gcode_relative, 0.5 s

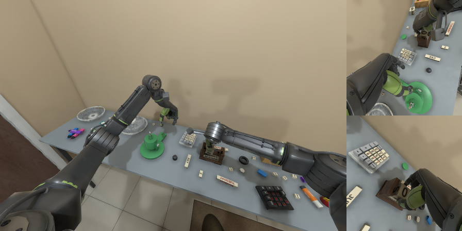R 559 -28 88, -4 -15 -99, 100 -3 -3, 22, tips 15 21 125, 14 71 125, 7 45 63, -10 43 56, -22 41 51. L 538 206 209, -27 7 -96, -70 66 25, 37, tips 15 -11 124, 15 -82 126, 6 -44 74, -10 -40 66, -21 -39 60. Base. Head 17 36. Camera 108 49 601, 77 23 -60, 30 -95 1

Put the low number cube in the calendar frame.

T1 G91 G1 X4.4 Y4.6 Z-18.2 A0.0 B0.0 C0.0 S7.0
T2 G91 G1 X0.0 Y0.0 Z0.0 A0.0 B0.0 C0.0 S36.7
